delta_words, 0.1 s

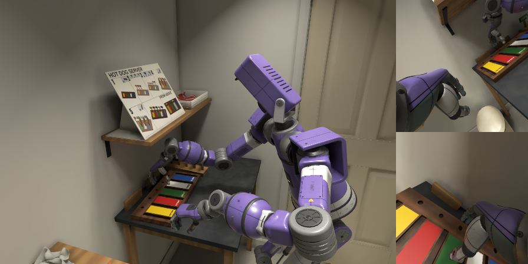R -212 703 1162, 17 98 -5, -93 18 31, 73, tips 15 3 124, 21 90 125, 4 90 125, -13 91 122. L -63 650 756, -23 97 11, 88 26 -39, 25, tips 15 -27 124, 21 -67 125, 4 -67 126, -13 -67 122. Base. Camera 792, -1 34 94, 100 2 0

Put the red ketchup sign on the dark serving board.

R away 1 tipaway 0 open 1t500500500i500500500m500500500r500500500 L away 1 tipaway 0 open 1t500500500i500501500m500500500 B499500498
